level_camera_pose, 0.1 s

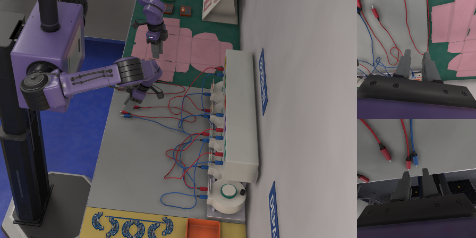R -76 1465 1559, -41 91 -1, 0 0 -100, 27. L 34 1330 1755, 13 99 -5, 38 0 92, 27. Base. Camera 2329, 6 70 71, 100 -9 0
R481866640459591499500500400027 L509833689513599495538500592027 B500500500

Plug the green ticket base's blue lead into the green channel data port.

R481867640456590500499500400024 L509832689
